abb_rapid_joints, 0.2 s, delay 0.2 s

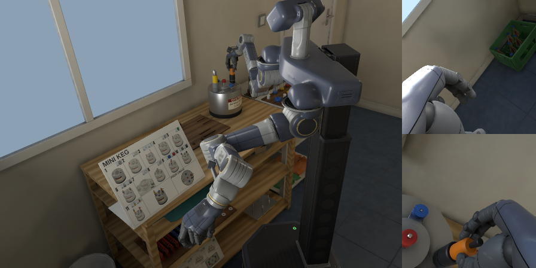R joints 88 58 -4 68 19 -89 -20, 191 -782 261, 2 -5 -100, 52 -85 6, 17, tips 15 31 124, 24 62 125, 6 64 125, -10 43 56, -22 42 51. L joints 3 73 69 97 -39 -99 -64, 444 502 258, 0 0 -100, -95 -33 0, 45, tips 15 -17 124, 24 -76 126, 7 -77 125, -10 -40 66, -21 -40 60. Torso joints 601. Base. Camera 406 1125 979, 1 -85 -52, -100 4 -8
T_ROB_R: MoveAbsJ [88.0,58.3,-3.7,68.4,19.4,-89.0,-20.5], vmax, fine, tool0;
T_ROB_R: g_MoveTo 17.1;
T_ROB_R: Set_thumb [15.2,30.9,123.5];
T_ROB_R: Set_index [23.8,62.1,125.2];
T_ROB_R: Set_middle [5.8,64.0,125.1];
T_ROB_R: Set_ring [-10.2,43.1,55.9];
T_ROB_R: Set_little [-22.0,41.6,50.7];
T_ROB_L: MoveAbsJ [2.8,73.1,68.9,96.7,-38.6,-98.6,-64.4], vmax, fine, tool0;
T_ROB_L: g_MoveTo 44.6;
T_ROB_L: Set_thumb [15.0,-16.8,124.1];
T_ROB_L: Set_index [23.8,-76.2,125.5];
T_ROB_L: Set_middle [6.6,-76.6,125.4];
T_ROB_L: Set_ring [-9.9,-40.4,66.1];
T_ROB_L: Set_little [-21.0,-39.5,59.6];
Set_torso [601.1];
Set_base [0.0,0.0,0.0];

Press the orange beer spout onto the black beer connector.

T_ROB_R: MoveAbsJ [87.9,56.7,-3.7,67.8,19.1,-87.5,-21.0], vmax, fine, tool0;
T_ROB_R: g_MoveTo 1.5;
T_ROB_R: Set_thumb [17.2,60.9,110.5];
T_ROB_R: Set_index [21.3,47.5,119.1];
T_ROB_R: Set_middle [5.8,48.4,117.6];
T_ROB_R: Set_ring [-10.7,43.5,55.5];
T_ROB_R: Set_little [-21.7,41.5,50.7];
T_ROB_L: MoveAbsJ [2.4,73.1,68.7,96.9,-38.8,-98.6,-64.2], vmax, fine, tool0;
T_ROB_L: g_MoveTo 44.4;
T_ROB_L: Set_thumb [15.1,-16.8,124.1];
T_ROB_L: Set_index [23.8,-75.9,125.5];
T_ROB_L: Set_ring [-10.0,-40.5,65.3];
T_ROB_L: Set_little [-20.7,-39.5,59.7];
Set_base [0.0,0.1,0.0];
